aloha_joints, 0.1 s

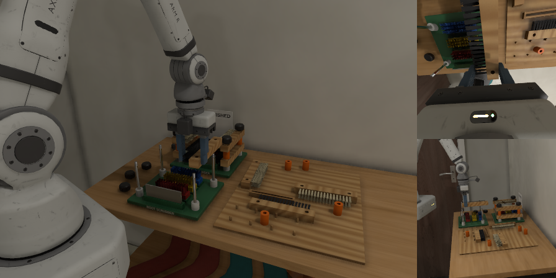R joints -4 21 132 0 27 -16, 440 28 152, 0 0 -100, 34 -94 0, 51. Torso joints 535. Camera -41 -498 491, 66 65 -38, 69 -72 -2
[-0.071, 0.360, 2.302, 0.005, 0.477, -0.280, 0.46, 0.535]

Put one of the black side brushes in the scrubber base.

[-0.049, 0.352, 2.319, 0.053, 0.495, -0.345, 0.38, 0.535]
